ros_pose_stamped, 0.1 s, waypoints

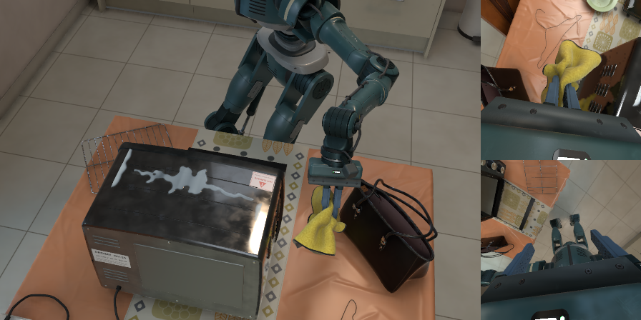R 352 2 1375, 0 0 -100, 0 -100 0, 110. L 394 756 1055, 28 37 -89, 80 -60 1, 10. Camera 980 1274 2041, -37 -56 -74, -84 54 2
right_pose: {position: {x: 0.3522, y: 0.0018, z: 1.3747}, orientation: {x: -1.000, y: 0.000, z: -0.001, w: 0.001}}
right_gripper: {position: 0.1100}
left_pose: {position: {x: 0.3940, y: 0.7557, z: 1.0553}, orientation: {x: -0.867, y: -0.438, z: -0.212, w: 0.104}}
left_gripper: {position: 0.0099}

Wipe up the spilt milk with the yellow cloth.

right_pose: {position: {x: 0.3524, y: 0.0016, z: 1.3747}, orientation: {x: -1.000, y: 0.000, z: -0.001, w: 0.001}}
left_pose: {position: {x: 0.3970, y: 0.7628, z: 1.1324}, orientation: {x: -0.868, y: -0.438, z: -0.210, w: 0.105}}
left_gripper: {position: 0.0055}
